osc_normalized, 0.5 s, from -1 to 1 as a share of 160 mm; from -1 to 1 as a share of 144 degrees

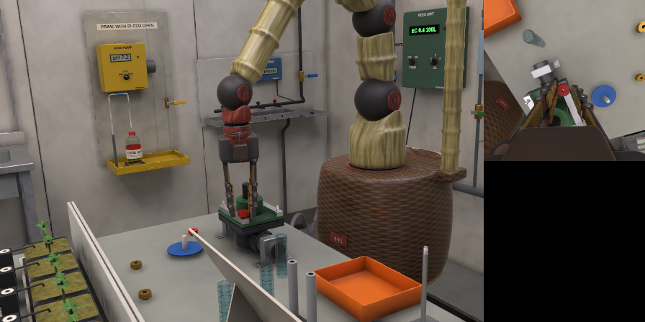R 506 -37 135, -1 0 -100, 86 -50 -1, 34. Camera 1183 867 513, -59 -78 -23, -79 61 -5

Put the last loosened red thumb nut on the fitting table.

[-0.006, 0.000, -0.002, -0.002, 0.000, -0.446, 0.48]
